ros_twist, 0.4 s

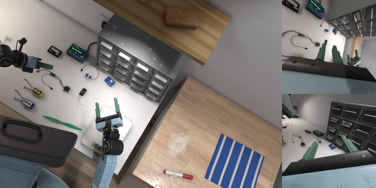R 496 -37 174, 77 63 -10, 61 -68 39, 78. L 493 275 187, 51 -57 -64, 0 -74 67, 22. Camera 31 -223 1479, 41 5 -91, 49 -85 17

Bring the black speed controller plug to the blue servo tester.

right_twist: {linear: {x: 0.050, y: 0.012, z: -0.056}, angular: {x: -0.12, y: 0.45, z: 0.01}}
right_gripper: {position: 0.078}
left_twist: {linear: {x: 0.001, y: -0.018, z: -0.055}, angular: {x: 0.10, y: 0.41, z: 0.50}}
left_gripper: {position: 0.022}
